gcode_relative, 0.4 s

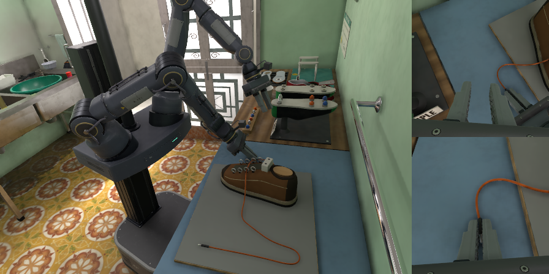R 480 202 16, 67 24 -71, 33 -94 0, 5. L 495 291 207, 51 -12 -85, -26 -97 -2, 24. Base. Camera 877 -568 672, -54 65 -53, 80 58 -11

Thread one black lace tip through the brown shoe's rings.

T1 G91 G1 X3.6 Y-3.7 Z34.8 A-0.9 B-0.6 C2.9 S0.0
T2 G91 G1 X7.7 Y-10.3 Z-5.6 A0.6 B-3.9 C-9.2 S45.6
